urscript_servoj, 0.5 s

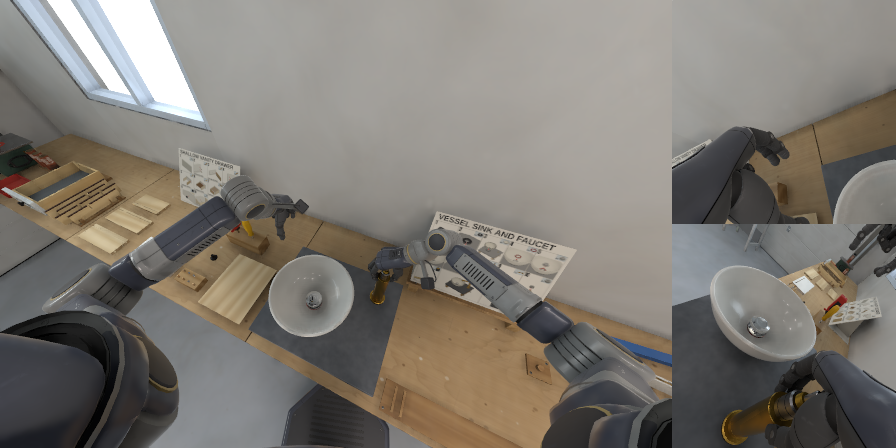R joints 47 52 -91 79 84 -60 -58, 467 -99 1021, -1 0 -100, 13 99 0, 31, tips 15 23 124, 23 69 125, 6 69 125, -10 43 56, -22 42 51. L joints 56 62 -82 106 39 -78 44, 520 211 1173, 0 0 -100, -100 0 0, 69, tips 15 -5 125, 24 -88 126, 6 -88 125, -10 -40 66, -21 -39 60. Torso joints 821. Base. Camera 112 10 1679, 65 8 -76, 13 -99 0
servoj([0.8139, 0.9110, -1.5832, 1.3704, 1.4643, -1.0472, -1.0193]) # right
rq_move(173) # right
set_thumb([0.015, 0.023, 0.124]) # right
set_index([0.023, 0.069, 0.125]) # right
set_middle([0.006, 0.069, 0.125]) # right
set_ring([-0.010, 0.043, 0.056]) # right
set_little([-0.022, 0.042, 0.051]) # right
servoj([0.9799, 1.0884, -1.4282, 1.8481, 0.6844, -1.3547, 0.7728]) # left
rq_move(73) # left
set_thumb([0.015, -0.005, 0.125]) # left
set_index([0.024, -0.088, 0.126]) # left
set_middle([0.006, -0.088, 0.125]) # left
set_ring([-0.010, -0.040, 0.066]) # left
set_little([-0.021, -0.039, 0.060]) # left
set_torso([0.821])
set_base([0.000, 0.000, 0.0000])

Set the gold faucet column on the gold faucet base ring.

servoj([1.0155, 0.6540, -1.6776, 1.6889, 0.5537, -0.9718, 0.1640]) # right
rq_move(212) # right
set_thumb([0.021, 0.070, 0.101]) # right
set_index([0.020, 0.044, 0.115]) # right
set_middle([0.005, 0.046, 0.115]) # right
set_ring([-0.011, 0.043, 0.056]) # right
set_little([-0.021, 0.041, 0.051]) # right
servoj([0.9802, 1.0893, -1.4274, 1.8482, 0.6855, -1.3549, 0.7722]) # left
rq_move(71) # left
set_thumb([0.015, -0.004, 0.125]) # left
set_middle([0.006, -0.089, 0.125]) # left
set_ring([-0.010, -0.041, 0.066]) # left
set_base([0.000, 0.000, 0.0003])
